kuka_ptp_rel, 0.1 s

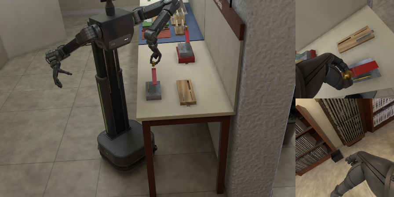R joints -55 18 82 135 80 -60 73, 234 -513 313, 79 39 -47, 27 -91 -30, 81, tips 13 -10 103, 18 89 104, 3 90 105, -11 90 102, -24 88 86. L joints 119 27 -125 123 100 -69 156, 385 80 249, -19 -41 -89, -29 -84 45, 21, tips 12 -18 105, 20 -51 106, 6 -52 106, -9 -36 47, -19 -35 43. Torso joints 869. Base. Camera 1879 -1162 1246, -66 51 -55, 65 76 -7

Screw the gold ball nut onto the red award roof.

R: PTP_REL {A1 0.02, A2 -0.04, A3 -0.05, A4 -0.05, A5 0.01, A6 0.03, A7 -0.09}
L: PTP_REL {A1 0.02, A2 -0.07, A3 -0.07, A4 0.01, A5 -0.01, A6 0.08, A7 0.05}
L: GRIP(5.7)
